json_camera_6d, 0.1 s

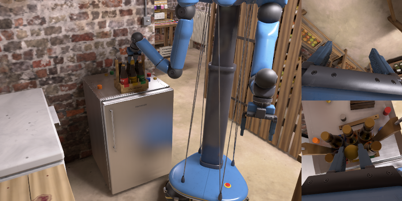R -132 -282 1840, -20 51 83, 93 -17 33, 33. L 414 134 1025, -7 97 24, 94 14 -32, 94. Base. Camera 1626, -1 -90 -44
{"right": {"position": [-0.132, -0.282, 1.840], "rotation": [-0.316, -0.840, 0.442, 0.927, -0.172, 0.334], "gripper": 0.033}, "left": {"position": [0.414, 0.134, 1.025], "rotation": [0.341, -0.202, 0.918, 0.938, 0.144, -0.317], "gripper": 0.094}, "base": [0.000, 0.000, 0.000]}

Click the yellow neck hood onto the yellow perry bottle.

{"right": {"position": [-0.132, -0.272, 1.844], "rotation": [-0.315, -0.840, 0.441, 0.926, -0.172, 0.335], "gripper": 0.000}, "left": {"position": [0.414, 0.134, 1.025], "rotation": [0.341, -0.202, 0.918, 0.938, 0.144, -0.317], "gripper": 0.094}, "base": [0.000, 0.000, 0.000]}
